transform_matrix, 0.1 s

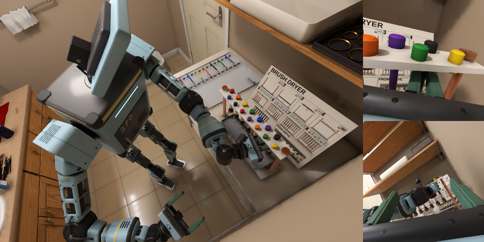R 506 -249 223, 51 73 45, 86 -41 -31, 99. L 725 106 213, 81 59 0, 59 -81 0, 11. Base. Camera 632 -273 906, -38 42 -82, 89 41 -20
right matrix: 0.040 0.860 0.508 0.506 -0.544 -0.408 0.733 -0.249 0.838 -0.306 0.452 0.223; gripper: 0.099
left matrix: 0.005 0.585 0.811 0.725 0.000 -0.811 0.585 0.106 1.000 -0.002 -0.004 0.213; gripper: 0.011
base: 0.000 0.000 0.000

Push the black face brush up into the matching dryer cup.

right matrix: 0.041 0.860 0.509 0.506 -0.545 -0.408 0.733 -0.249 0.838 -0.307 0.452 0.222
left matrix: 0.002 0.585 0.811 0.723 -0.002 -0.811 0.585 0.104 1.000 -0.003 0.000 0.212; gripper: 0.000
